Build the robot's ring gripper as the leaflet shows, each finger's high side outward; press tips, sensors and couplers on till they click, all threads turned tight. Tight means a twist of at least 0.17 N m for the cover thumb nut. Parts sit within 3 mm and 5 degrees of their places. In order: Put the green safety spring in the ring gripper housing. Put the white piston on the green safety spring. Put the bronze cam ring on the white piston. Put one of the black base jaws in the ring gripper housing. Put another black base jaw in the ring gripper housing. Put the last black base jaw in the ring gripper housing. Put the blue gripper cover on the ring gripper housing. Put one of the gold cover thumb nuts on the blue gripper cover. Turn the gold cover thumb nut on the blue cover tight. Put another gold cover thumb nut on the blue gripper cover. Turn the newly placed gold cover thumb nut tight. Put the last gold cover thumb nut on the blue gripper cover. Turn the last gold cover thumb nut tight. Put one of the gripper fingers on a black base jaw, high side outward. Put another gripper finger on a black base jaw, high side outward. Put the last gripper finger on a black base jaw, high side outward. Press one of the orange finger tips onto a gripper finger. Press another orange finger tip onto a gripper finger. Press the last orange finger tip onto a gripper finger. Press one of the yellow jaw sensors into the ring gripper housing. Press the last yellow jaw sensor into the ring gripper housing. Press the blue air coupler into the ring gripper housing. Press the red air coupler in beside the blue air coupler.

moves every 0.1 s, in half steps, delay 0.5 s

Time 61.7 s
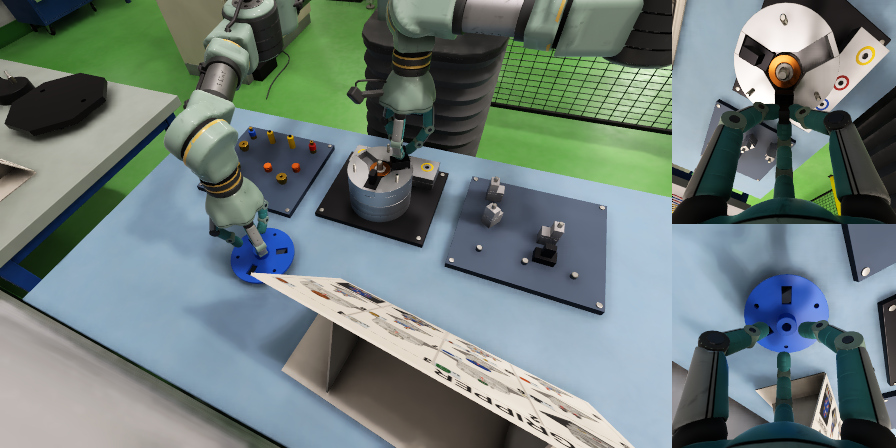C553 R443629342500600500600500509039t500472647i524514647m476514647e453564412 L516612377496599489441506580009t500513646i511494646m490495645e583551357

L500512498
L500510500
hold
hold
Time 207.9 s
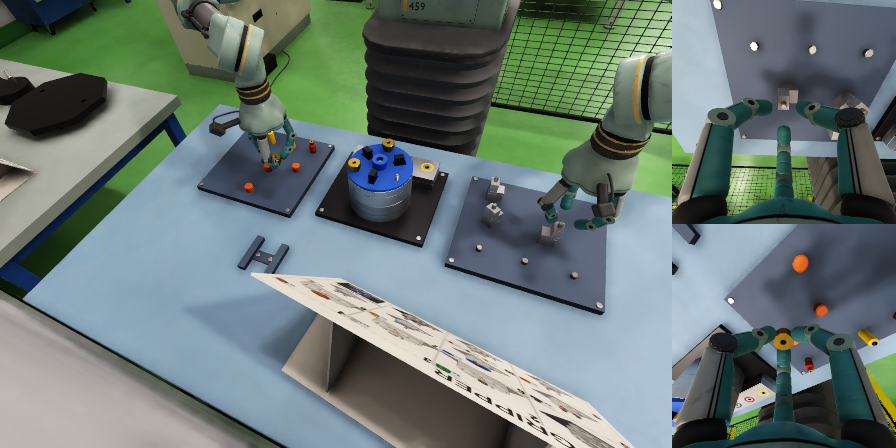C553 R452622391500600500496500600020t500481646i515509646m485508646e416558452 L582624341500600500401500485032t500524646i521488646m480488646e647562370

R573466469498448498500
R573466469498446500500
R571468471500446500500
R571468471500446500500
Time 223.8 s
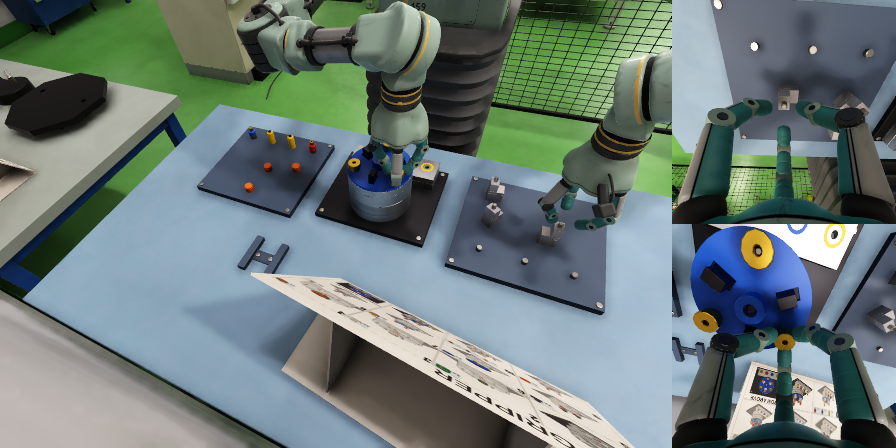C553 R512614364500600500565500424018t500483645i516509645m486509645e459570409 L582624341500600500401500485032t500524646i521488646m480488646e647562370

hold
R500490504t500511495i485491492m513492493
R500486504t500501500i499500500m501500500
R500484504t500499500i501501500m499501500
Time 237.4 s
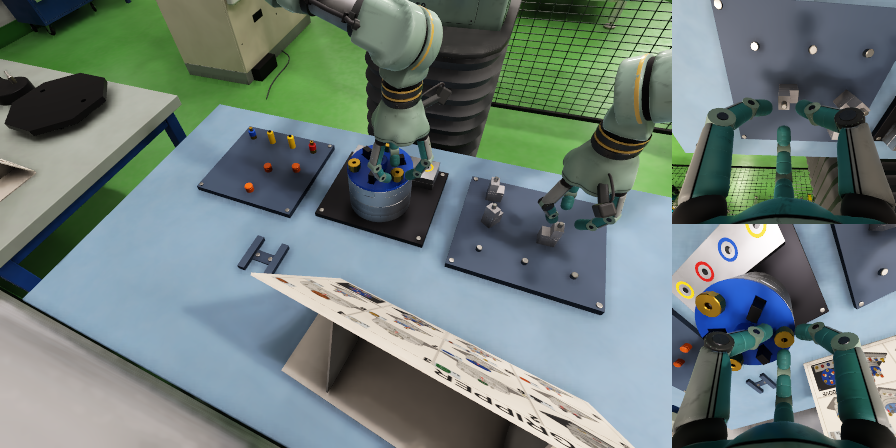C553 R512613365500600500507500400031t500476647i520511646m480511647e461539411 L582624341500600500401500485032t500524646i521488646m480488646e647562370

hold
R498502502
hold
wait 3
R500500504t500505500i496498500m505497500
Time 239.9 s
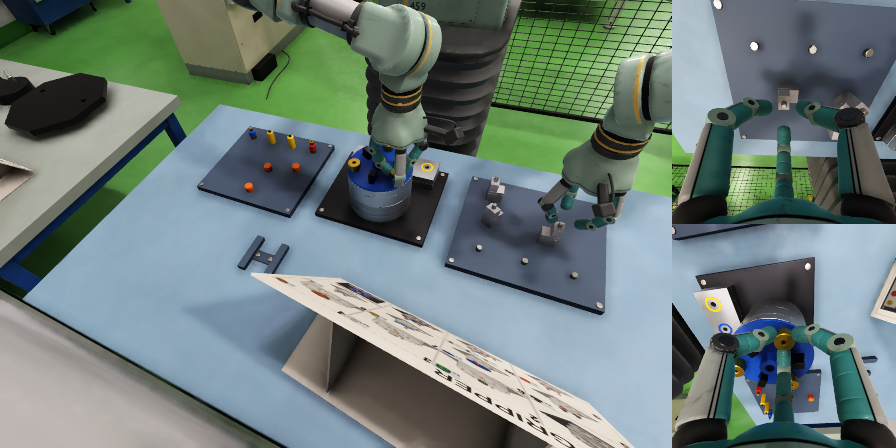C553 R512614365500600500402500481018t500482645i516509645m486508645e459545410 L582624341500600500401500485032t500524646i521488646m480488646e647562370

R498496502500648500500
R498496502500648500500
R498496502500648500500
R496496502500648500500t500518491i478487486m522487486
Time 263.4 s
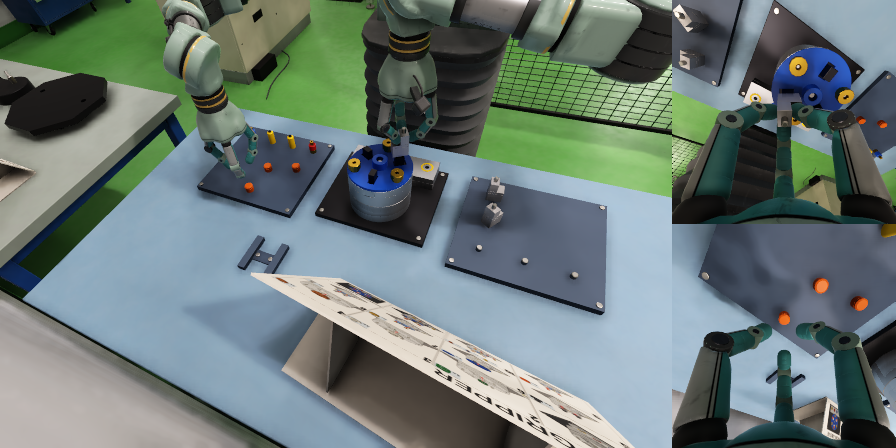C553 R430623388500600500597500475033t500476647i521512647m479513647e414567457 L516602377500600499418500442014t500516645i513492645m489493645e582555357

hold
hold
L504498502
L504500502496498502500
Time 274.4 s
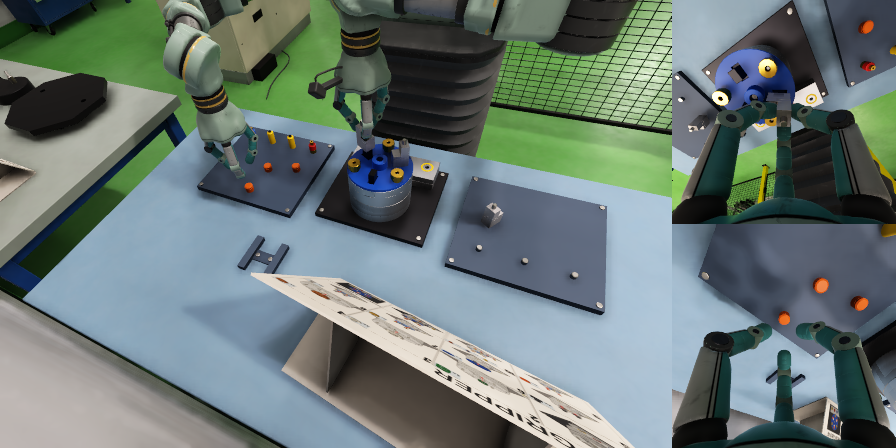C553 R430623388500600500597500475033t500476647i521512647m479513647e414568457 L499602384500600500409500541013t500515646i514493646m489494645e566548362

L504498502498500500500
L504500502498498500500
L504502502496496502500
L504502504t501488494i489512492m507505496
L504504504498496502500
L504506504498496502500
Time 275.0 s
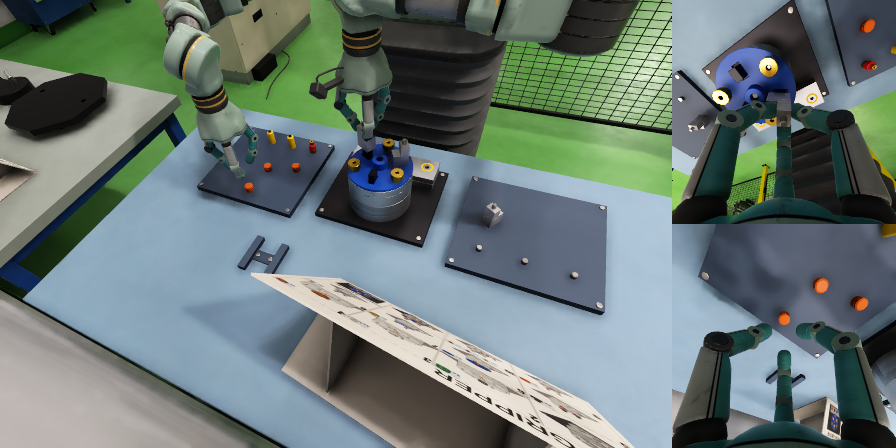C553 R430623388500600500597500475033t500476647i521512647m479513647e414568457 L499602384500600500409500541013t500515646i514493646m489494645e566548362

L504512502
L502518502
L502524502
L502528502
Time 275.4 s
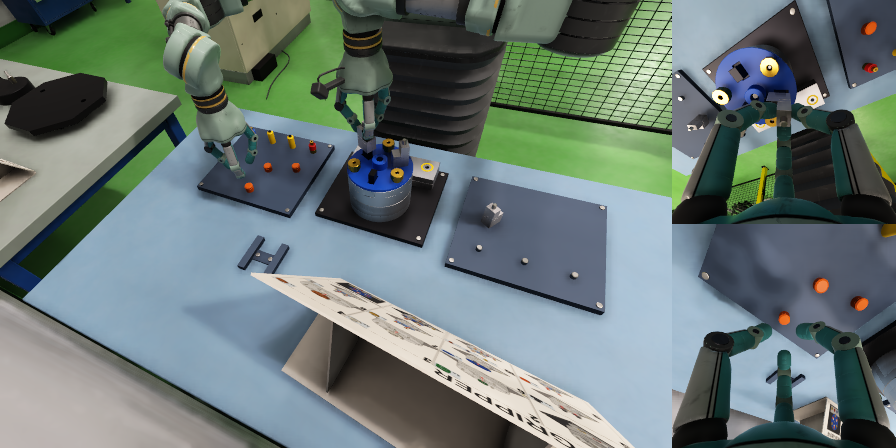C553 R430623388500600500597500475033t500476647i521512647m479513647e414568457 L499603385499600499408500539013t500515646i514493646m489494645e566548362

hold
L504512502
hold
Lt501488494m506505496
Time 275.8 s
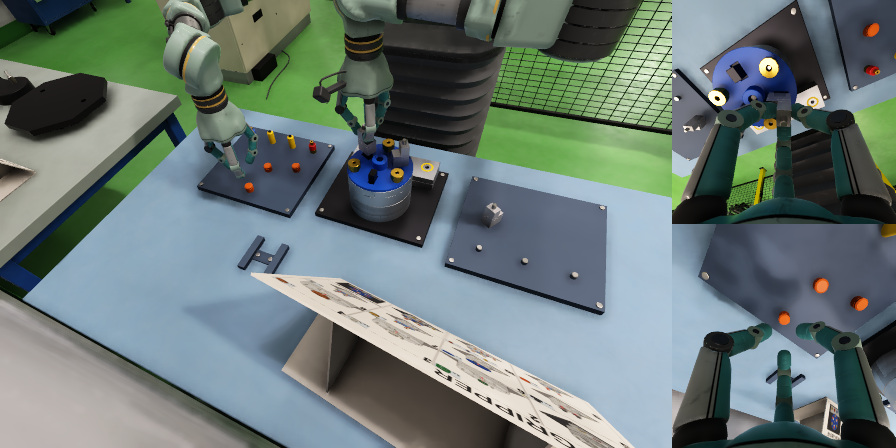C553 R430623388500600500597500475033t500476647i521512647m479513647e414568457 L499606385499600498408500538013t500515646i514493646m489494645e566550362

hold
hold
hold
hold
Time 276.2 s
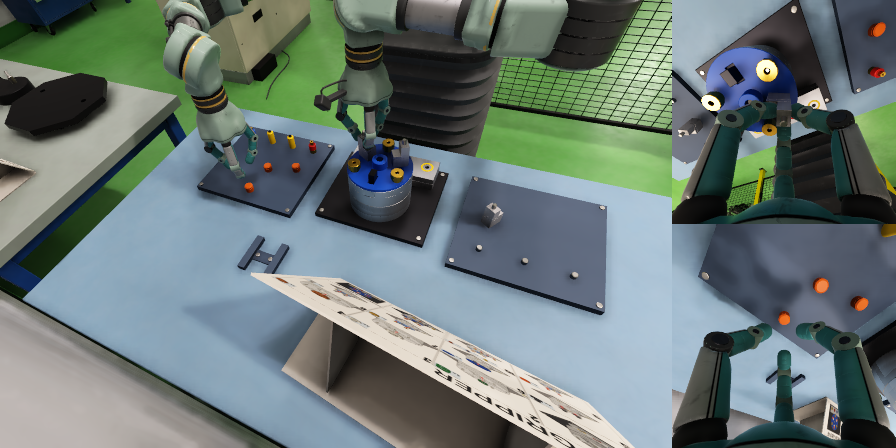C553 R430623388500600500597500475033t500476647i521512647m479513647e414568457 L499609385499600498408500538013t500515646i514493646m489494645e566552362

L502496502
hold
Lt501489494m505505497
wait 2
Lt500494497i494506496m503502498
Lt500499500i500500501m501500500
Lt500501500i501499500m499499500
Lt500502500i502499500m498499500
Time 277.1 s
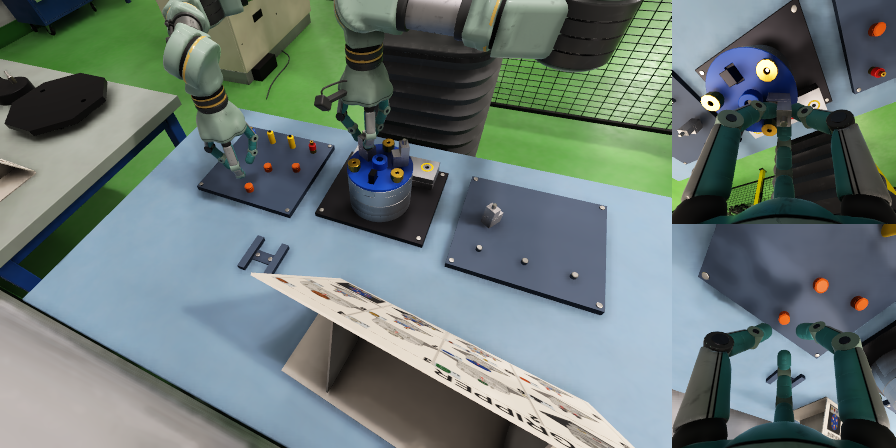C553 R430623388500600500597500475033t500476647i521512647m479513647e414568457 L499609385499600498408500538013t500516646i514493645m489494645e566552362

Lt500503500i503499500m497498500
Lt500505500i505498500m494496500
Lt500505500i504497500m494496501
Lm495497501
Lm497498501
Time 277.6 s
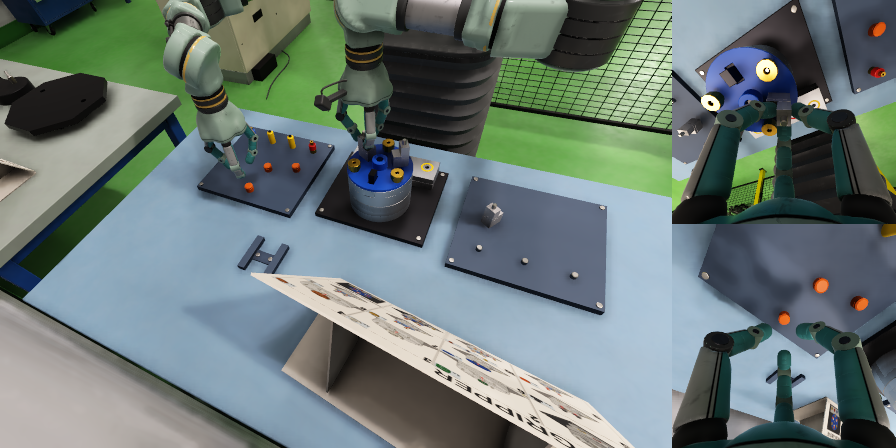C553 R430623388500600500597500475033t500476647i521512647m479513647e414568457 L499609385499600498408500538017t500518646i515491646m488493645e566552362

Lm498499501
L502488502
L502468502
L510444496500498500500
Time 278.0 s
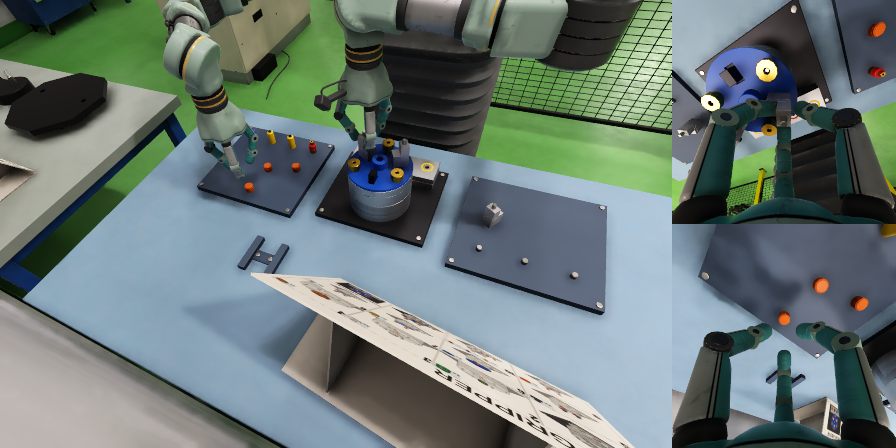C553 R430623388500600500597500475033t500476647i521512647m479513647e414568457 L499609385499600498408500538029t500523646i520489646m482489646e566552362

L526426489500496500500
L553430472500490500500
L586454457502484500500
L612482442502478500500e613502472
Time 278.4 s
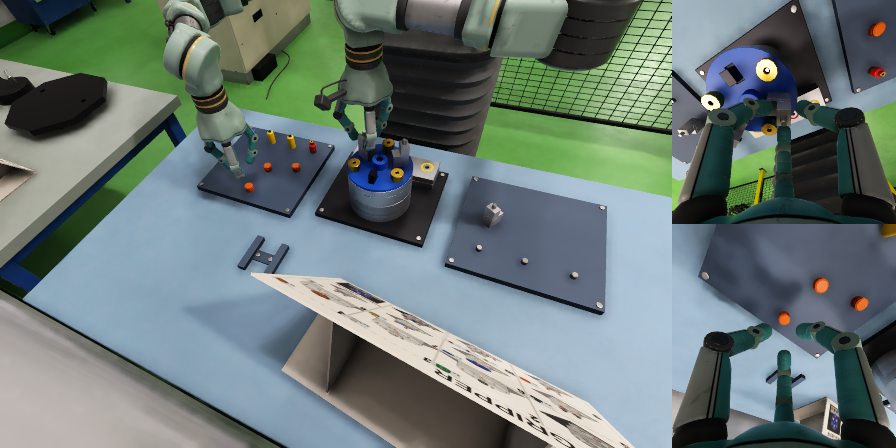C553 R430623388500600500597500475033t500476647i521512647m479513647e414568457 L499608385499600498408500538031t500523646i520488646m480488647e566551362

L628506433502476500500e629520471
L633518431502474498500
L633524431500476498500
L634526433500476498500
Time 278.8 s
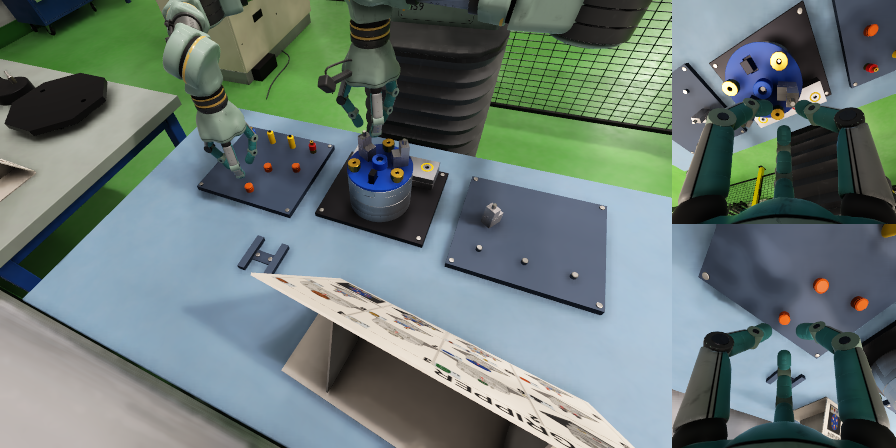C553 R430623388500600500597500475033t500476647i521512647m479513647e414568457 L507597380499600498406499533031t500524646i520488646m480488647e573544361

L634526433500476500500
L632530433502474500500
L630542433502474498500
L616562442502478498500
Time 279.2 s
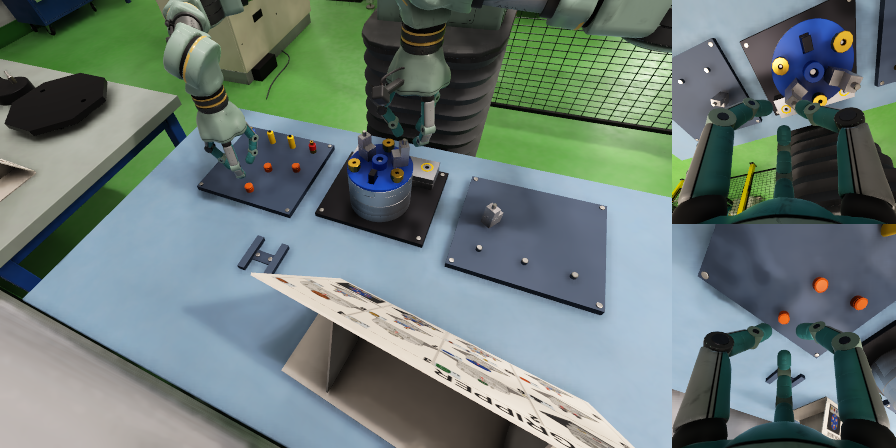C553 R430623388500600500597500475033t500476647i521512647m479513647e414568457 L525600371499600499402499522031t500524646i520488646m480488647e593547357

L592586452500482498500
L565596468
L537592483
L520570493500496500500
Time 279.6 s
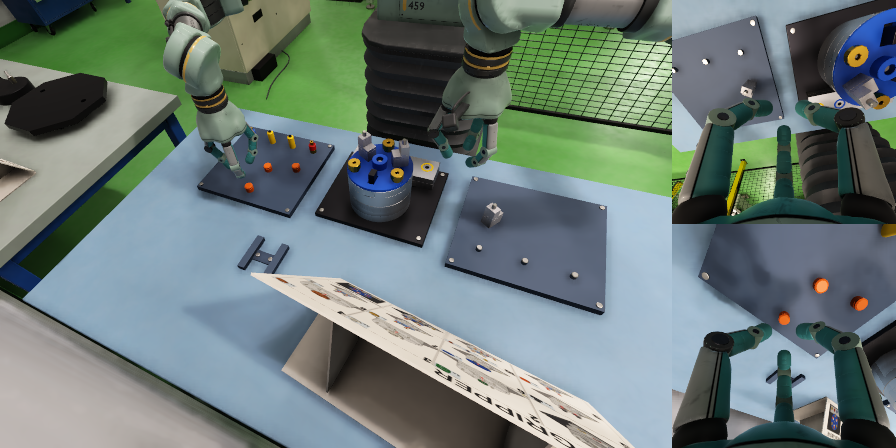C553 R430623388500600500597500475033t500476647i521512647m479513647e414568457 L547606359499600500400499507031t500524646i520488646m480488647e615551358

L508542500500498500500
hold
hold
hold
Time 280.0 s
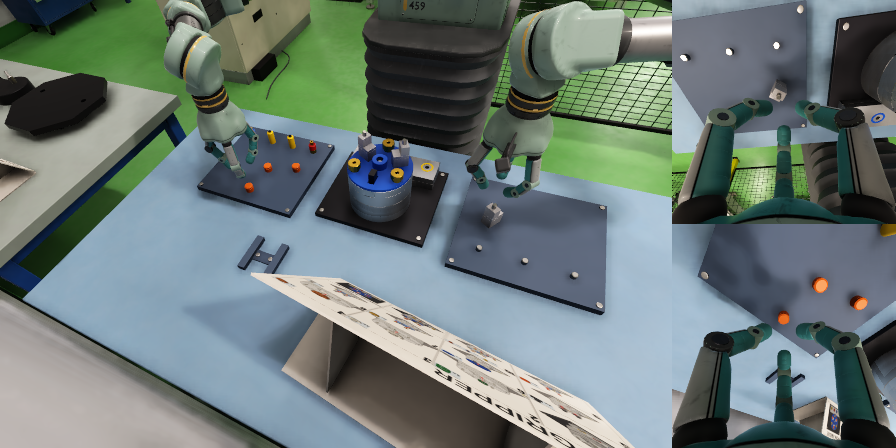C553 R430623388500600500597500475033t500476647i521512647m479513647e414568457 L557620353500600500400500501031t500524646i520488646m480488647e627559360

hold
hold
hold
L500496502
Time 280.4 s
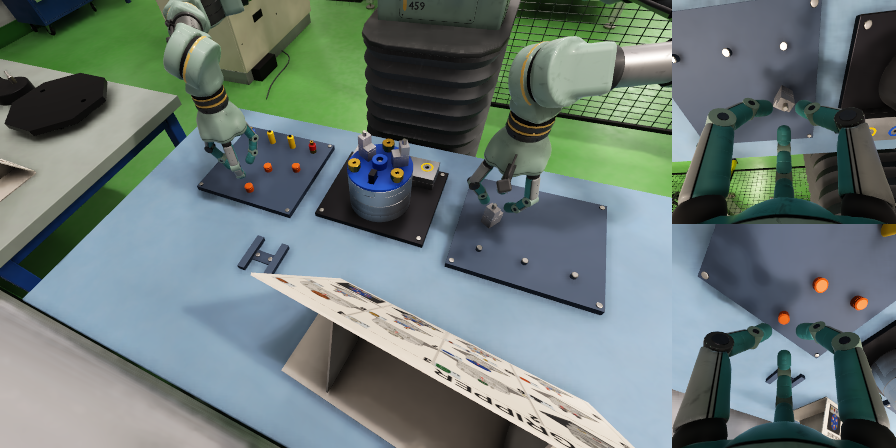C553 R430623388500600500597500475033t500476647i521512647m479513647e414568457 L557624353500600500400500500031t500524646i520488646m480488647e628562360

L498496502
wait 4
L502510504500498500500
L504522504500496500500
L504536504
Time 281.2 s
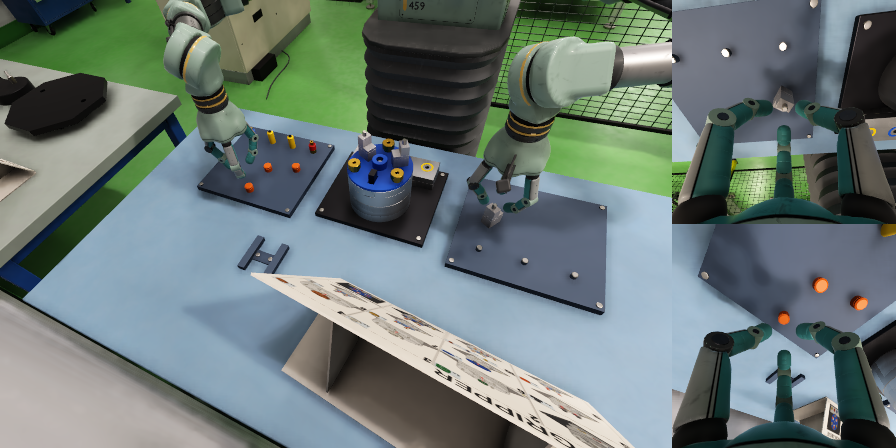C553 R430623388500600500597500475033t500476647i521512647m479513647e414568457 L557624353500600500400500500031t500524646i520488646m480488647e627562360

L504542502500496500500
L502540502
L502534502
L500522502
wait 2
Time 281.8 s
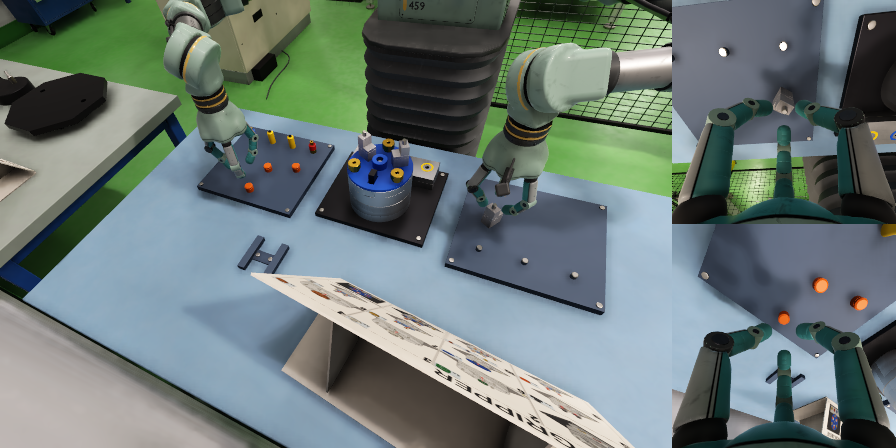C553 R430623388500600500597500475033t500476647i521512647m479513647e414568457 L557627354500600500400500499031t500524646i520488646m480488647e627565361

hold
hold
Lt500497501i497502501m504502500
Lt500491501i492505501
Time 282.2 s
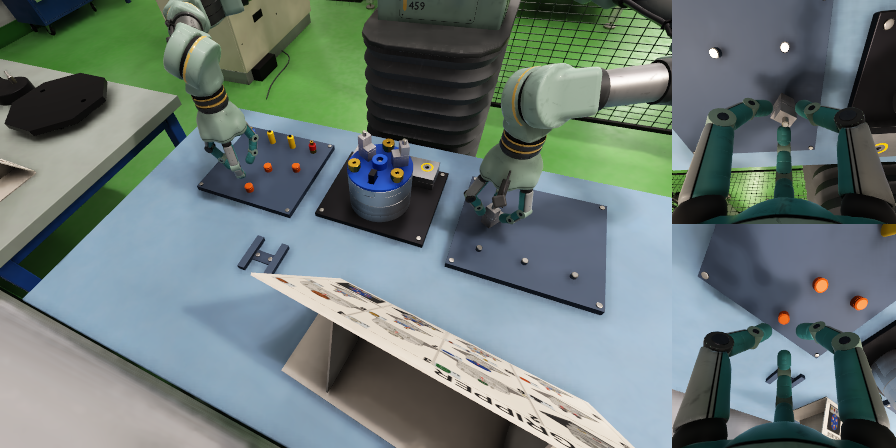C553 R430623388500600500597500475033t500476647i521512647m479513647e414568457 L557633353500600500400500497031t500524646i520488646m480488647e627567361

Lt500496500i496502500m505503500
Lt500494500i495503500m505503500
Lt500498500i499501500m502501500
Lt500494498i493504497m505503497
Lt500491495i488507493m510506494
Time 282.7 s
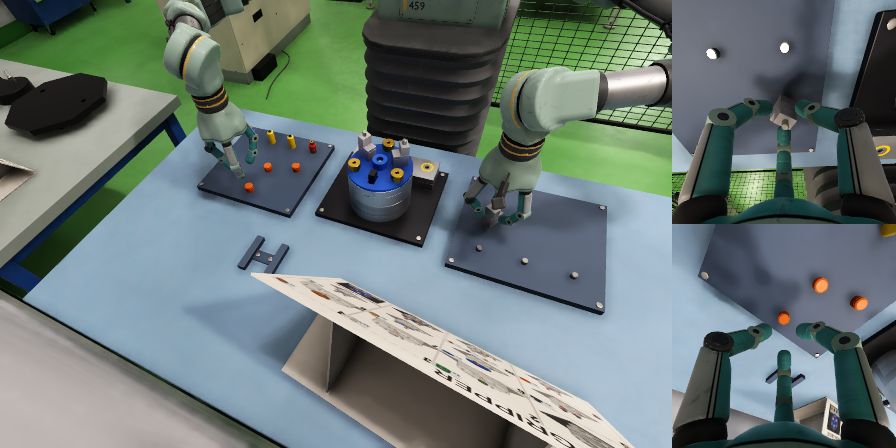C553 R430623388500600500597500475033t500476647i521512647m479513647e414568457 L557633353500600500400500498025t500520647i518490647m482490647e627567361

Lt500490495i486508492m512507493
Lt500490495i488507493m512508493
Li490506494
L502494502t500490495
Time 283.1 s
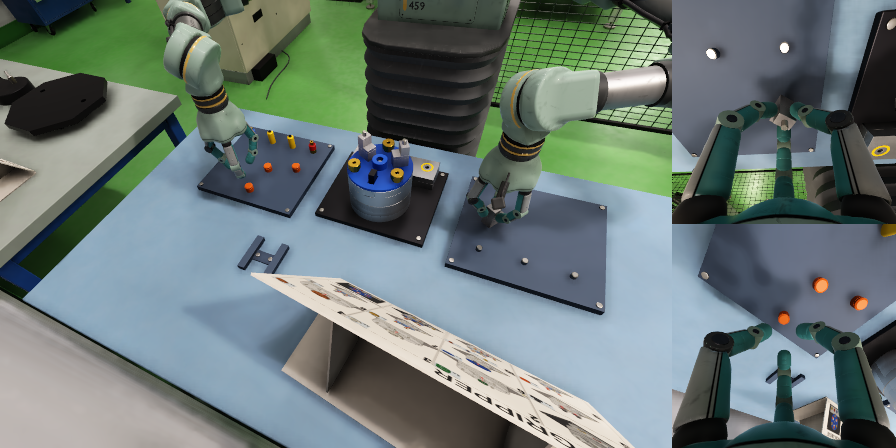C553 R430623388500600500597500475033t500476647i521512647m479513647e414568457 L557633353500600500400500498018t500516647i514492647m485491647e627567361

L502480502m512509493
L498460502
L484432505500496500500i490506494m512510492
L464408509500490500500t500489495
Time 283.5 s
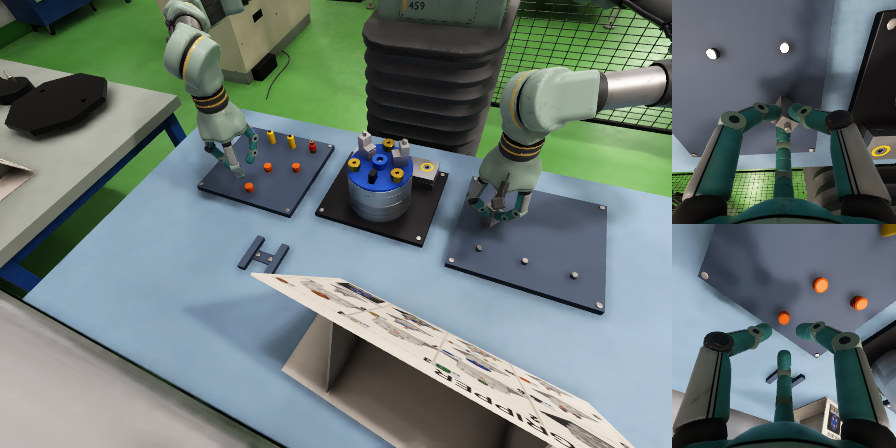C553 R430623388500600500597500475033t500476647i521512647m479513647e414568457 L557633353500600500400500498013t500515646i511494645m487491646e627567361

L433400517500480500500
L405402522500470500500e399462476
L383414526500464500500
L369422527500460500500
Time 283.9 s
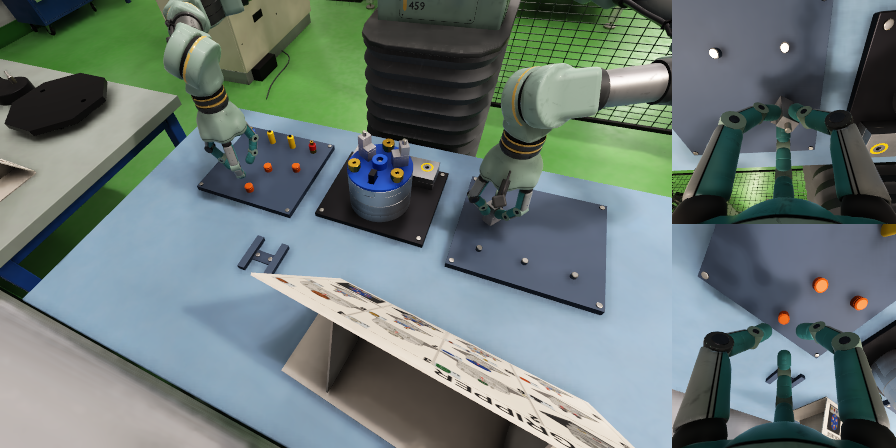C553 R430623388500600500597500475033t500476647i521512647m479513647e414568457 L557629353500600500400500497013t500515646i510494645m487491646e627565360

L365430529500458500500
L363432531500458500500t500489494i490505495m511511493
L361434531498458500500
L363436531498458500500
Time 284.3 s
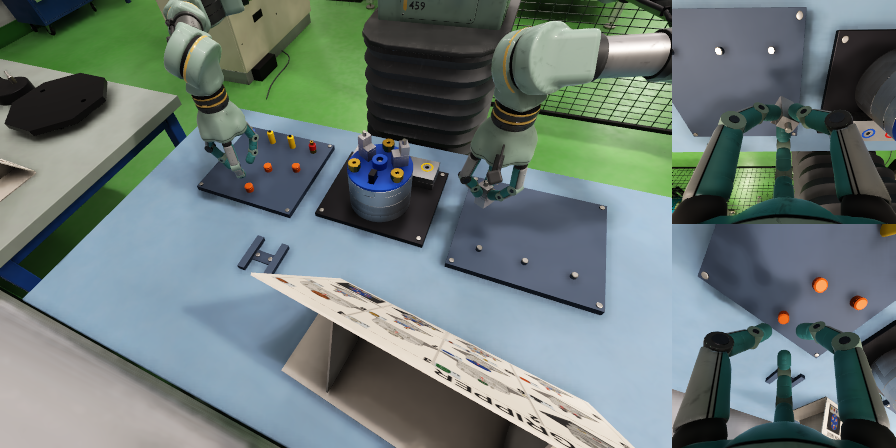C553 R430623388500600500597500475033t500476647i521512647m479513647e414567457 L547616355500600500401500487013t500515646i510494645m487492645e615558357

L367452529498460500500
L377472527500462502500
L411502521500472502500
L448524514
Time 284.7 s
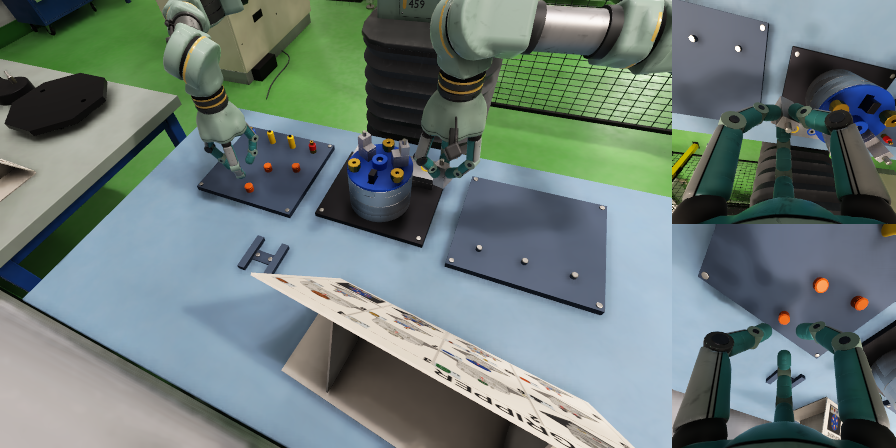C553 R430624388500600500597500475033t500476647i521512647m479513647e414567457 L526605359500600500406500465013t500515646i510494645m486492646e593553356

L480526507
L496518502t499489494i492505495
hold
hold
